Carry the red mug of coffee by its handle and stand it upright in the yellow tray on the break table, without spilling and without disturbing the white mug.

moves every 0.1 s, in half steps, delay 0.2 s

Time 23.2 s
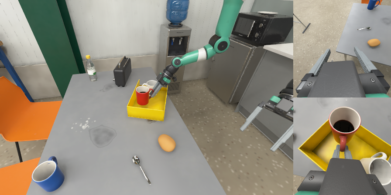C538 R506636431443579477461500592014e594557448 L586595323439568460445500584080e675551381

R500538500
R500530500
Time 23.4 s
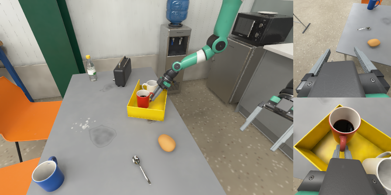C538 R506641431443579476461500592014e591556448 L586595323439568460445500584080e675551381

R500524500
R500518500
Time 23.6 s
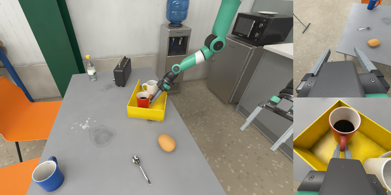C538 R506644431443579476461500592014e589556448 L586595323439568460445500584080e675551381

R500512500
R500506500
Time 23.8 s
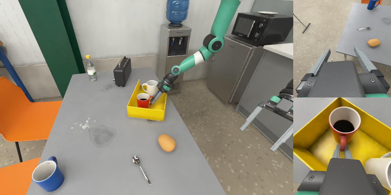C538 R506646431443579476461500592014e587556448 L586595323439568460445500584080e675551381

hold
hold
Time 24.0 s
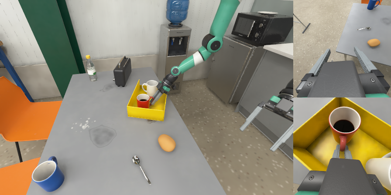C538 R506646431443578476461500592014e586556448 L586595323439568460445500584080e675551381

hold
R500498500500500502500
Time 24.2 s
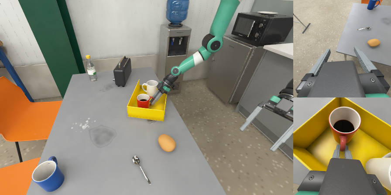C538 R506647431443578476461500592014e586556448 L586595323439568460445500584080e675551381

hold
hold
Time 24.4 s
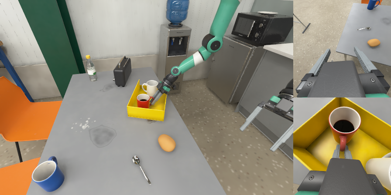C538 R506647431442578476461500592014e586556448 L586595323439568460445500584080e675551381

hold
hold
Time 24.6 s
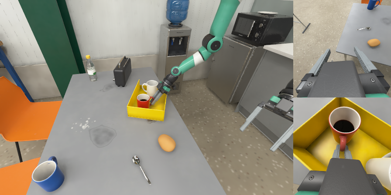C538 R506647431442578476461500592014e586556448 L586595323439568460445500584080e675551381

hold
hold
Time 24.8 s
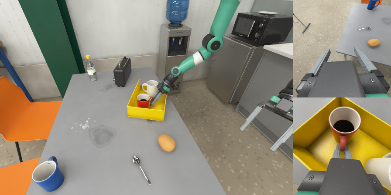C538 R506647431442578476461500592014e586556448 L586595323439568460445500584080e675551381

hold
R500500500500500500520
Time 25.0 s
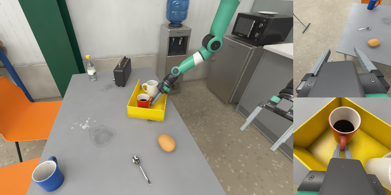C538 R506647431442578476461500592014e586556448 L586595323439568460445500584080e675551381

hold
hold
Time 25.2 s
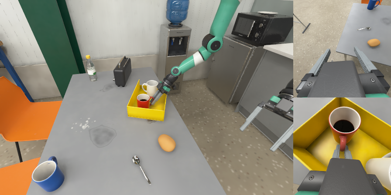C538 R506647431442578476461500592014e586556448 L586595323439568460445500584080e675551381

hold
hold
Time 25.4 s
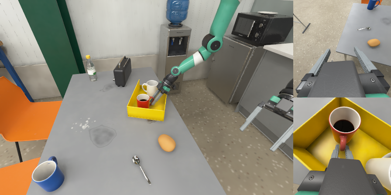C538 R506646431442578476461500592033e586556448 L586595323439568460445500584080e675551381

hold
R502498500
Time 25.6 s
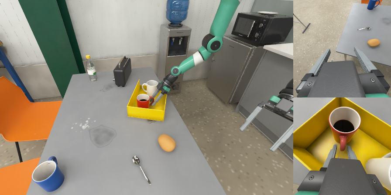C538 R506647431442578476461500592034e586556448 L586595323439568460445500584080e675551381

R506490503500500498500
R515480507
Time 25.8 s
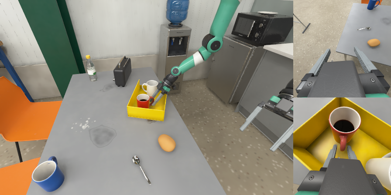C538 R506646431442578476461500592034e586556448 L586595323439568460445500584080e675551381

R527464512
R538450517
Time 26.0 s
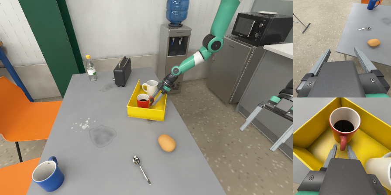C538 R507645431443578476461500592034e589556448 L585595323439568460445500584080e675551381

R546434520
R550424522500500500516
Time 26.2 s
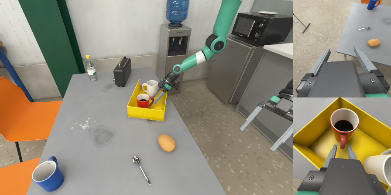C538 R510641433443579476461500592034e595557448 L585595323439568460445500584080e675551381

R550422522
R546428518
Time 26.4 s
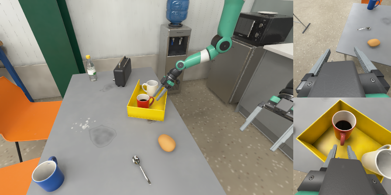C538 R515635434443579476461500592034e603556448 L586595323439568460445500584080e675551381

R535444515500500500500
R525460510
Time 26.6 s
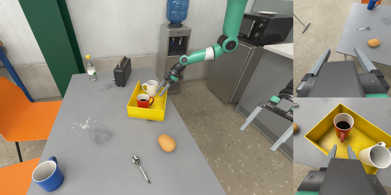C538 R519628436443579476461500592049e610555447 L586595323439568460445500584080e675551381

R512478505
hold
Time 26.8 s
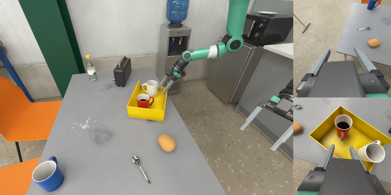C538 R522624437443579476461500592050e613554446 L586595323439568460445500584080e675551381

hold
hold
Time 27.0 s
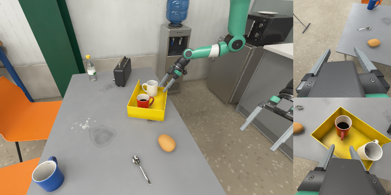C538 R522623438443579476461500592050e614554446 L586595323439568460445500584080e675551381

hold
hold
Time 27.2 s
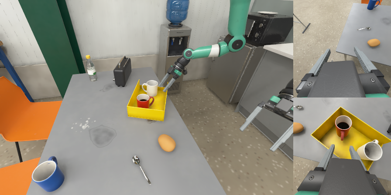C538 R522623437443579476461500592050e614554446 L586595323439568460445500584080e675551381

hold
hold
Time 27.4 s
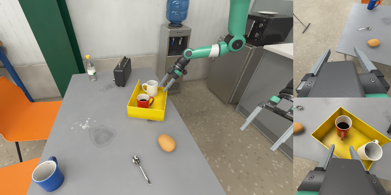C538 R522623437443579476461500592050e614554446 L586595323439568460445500584080e675551381

hold
hold
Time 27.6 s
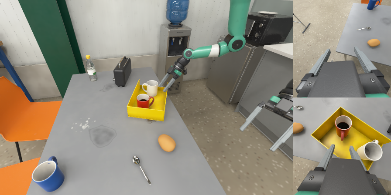C538 R522623437443579476461500592050e614554446 L586595323439568460445500584080e675551381

hold
hold
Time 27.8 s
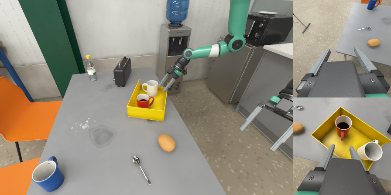C538 R522623437443579476461500592050e614554446 L586595323439568460445500584080e675551381

hold
hold
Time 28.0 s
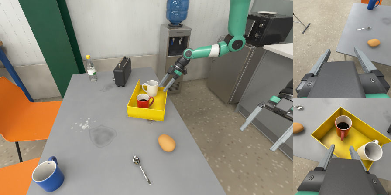C538 R522623437443579476461500592050e614554446 L586595323439568460445500584080e675551381

hold
hold
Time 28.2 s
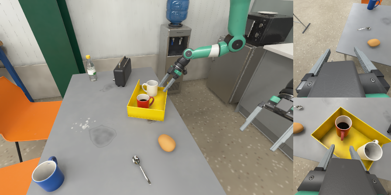C538 R522623437443579476461500592050e614554446 L586595323439568460445500584080e675551381

hold
hold
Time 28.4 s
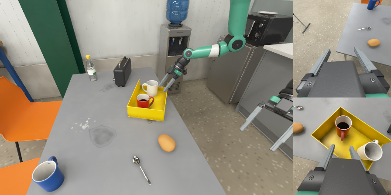C538 R522623437443579476461500592050e614554446 L586595323439568460445500584080e675551381

done
